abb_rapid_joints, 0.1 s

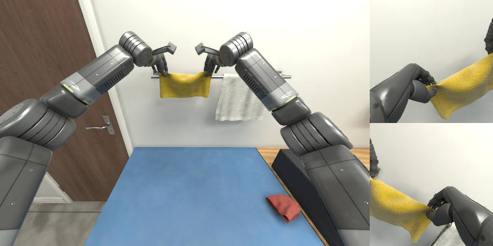R joints 98 18 -54 64 40 -65 40, 709 -104 701, 57 17 -81, 82 0 57, 3, tips 16 38 123, 21 56 125, 4 57 125, -13 60 121, -28 54 110. L joints 106 21 -71 63 50 -58 47, 710 94 702, 56 -18 -81, -82 0 -57, 4, tips 16 -38 123, 22 -56 126, 4 -58 124, -12 -59 121, -27 -55 109. Torso joints 340. Base. Head 0 30. Camera 90 0 798, 86 0 -51, 0 -100 0
T_ROB_R: MoveAbsJ [98.4,17.8,-53.9,64.1,39.6,-64.9,39.6], vmax, fine, tool0;
T_ROB_R: g_MoveTo 3.4;
T_ROB_R: Set_thumb [15.7,38.4,123.1];
T_ROB_R: Set_index [20.8,56.4,124.8];
T_ROB_R: Set_middle [4.2,57.2,124.6];
T_ROB_R: Set_ring [-12.7,59.9,121.0];
T_ROB_R: Set_little [-27.5,53.7,109.6];
T_ROB_L: MoveAbsJ [106.2,20.6,-70.6,63.3,49.8,-58.2,47.5], vmax, fine, tool0;
T_ROB_L: g_MoveTo 4.3;
T_ROB_L: Set_thumb [15.9,-37.8,123.3];
T_ROB_L: Set_index [21.6,-56.0,125.5];
T_ROB_L: Set_middle [3.6,-58.4,124.3];
T_ROB_L: Set_ring [-12.1,-59.1,120.8];
T_ROB_L: Set_little [-27.1,-54.6,109.2];
Set_torso [340.1];
Set_base [0.0,0.0,0.0];
Set_head [-0.1,30.0];

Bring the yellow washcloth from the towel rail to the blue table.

T_ROB_R: MoveAbsJ [98.7,17.9,-53.7,64.4,39.7,-65.5,39.7], vmax, fine, tool0;
T_ROB_R: g_MoveTo 0.0;
T_ROB_R: Set_thumb [15.7,44.8,121.1];
T_ROB_R: Set_index [20.2,51.5,123.4];
T_ROB_R: Set_middle [3.8,55.6,124.3];
T_ROB_R: Set_ring [-12.3,60.4,121.5];
T_ROB_R: Set_little [-27.5,53.5,109.5];
T_ROB_L: MoveAbsJ [106.6,20.9,-70.4,64.1,49.9,-58.9,47.6], vmax, fine, tool0;
T_ROB_L: g_MoveTo 0.1;
T_ROB_L: Set_thumb [16.2,-45.6,120.8];
T_ROB_L: Set_index [20.4,-50.1,123.5];
T_ROB_L: Set_middle [3.7,-56.8,123.7];
T_ROB_L: Set_ring [-12.1,-58.9,120.7];
T_ROB_L: Set_little [-27.1,-53.6,109.2];
Set_base [0.0,-0.2,0.0];
Set_head [0.0,29.9];
